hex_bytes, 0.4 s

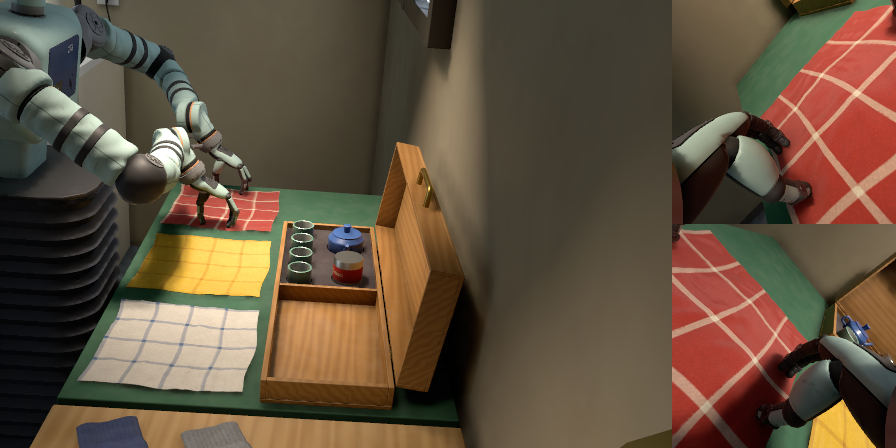R -221 690 1563, 0 100 0, 100 0 -1, 46, tips 13 10 104, 18 68 105, 3 69 105. L -216 690 1767, 0 100 0, -100 0 2, 46, tips 12 -10 105, 18 -68 105, 4 -69 105. Base. Camera 1483, 3 40 92, 100 -8 0

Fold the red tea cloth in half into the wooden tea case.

8008008008008008006CB8008008008008008007FF7F380E8008008008008008006DA800800800800800800800800800800800800
